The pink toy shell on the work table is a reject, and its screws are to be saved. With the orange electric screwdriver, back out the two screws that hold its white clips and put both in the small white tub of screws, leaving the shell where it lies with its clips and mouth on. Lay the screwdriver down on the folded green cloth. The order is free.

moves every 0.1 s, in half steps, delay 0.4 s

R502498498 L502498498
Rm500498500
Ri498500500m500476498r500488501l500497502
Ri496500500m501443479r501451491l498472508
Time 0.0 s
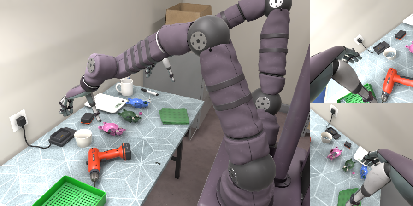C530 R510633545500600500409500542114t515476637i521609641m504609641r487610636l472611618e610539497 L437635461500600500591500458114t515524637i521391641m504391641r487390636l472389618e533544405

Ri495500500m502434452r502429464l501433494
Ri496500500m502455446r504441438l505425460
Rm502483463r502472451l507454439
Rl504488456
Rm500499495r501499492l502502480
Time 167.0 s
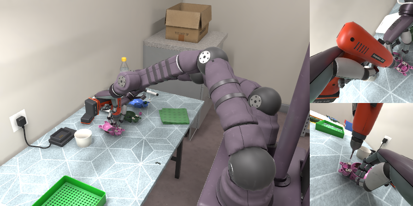C530 R455699538487591461423466446000t515535639i522550640m504550640r491536558l477536552e557625539 L446665508476597492572512432000t557457628i518477584m505475573r492479568l481480578e549577452

Li500498509
Li501496511m501496497r501497496
Li501495511
Li501497509
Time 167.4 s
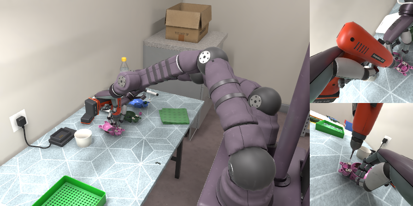C530 R455699538487591461423466446000t515535639i522549640m504550640r491536558l477536552e557625539 L446665508476597492572512432000t557457628i518477584m505475573r492479568l481480578e549577452

Li500501504m498496496r498497496
Rt503524490i499489495 Li499504501
hold
hold
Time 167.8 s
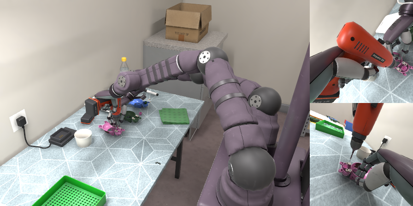C530 R455699538487591461423466446000t515535639i522549640m504550640r491536558l477536552e557625539 L446665508476597492572512432000t557456628i519474596m507475573r493479568l481480578e549577452

hold
R504502499 L500490500
R504500499 L500484500
R504498499 L500478500
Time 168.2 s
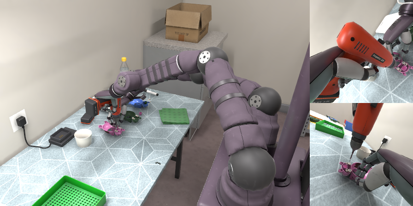C530 R455699538487591461423466446000t515535639i523549640m504550640r491536558l477536552e557625539 L446665508476597492572512432000t557456629i518476601m505475573r492479568l481480578e549577452

L502470498500500498500
L502466500
L502464500
L502468500500500498500
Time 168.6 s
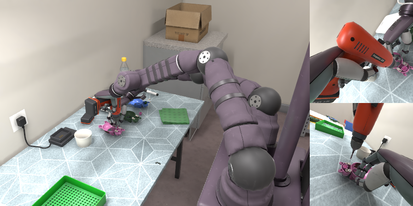C530 R455699538487591461423466446000t515535639i524549640m504550640r491536558l477536552e557624539 L446664509476597492572512432000t557456629i518477601m505475573r492479568l481480578e549577452

L502474500
hold
Rt502525490m501486492
hold
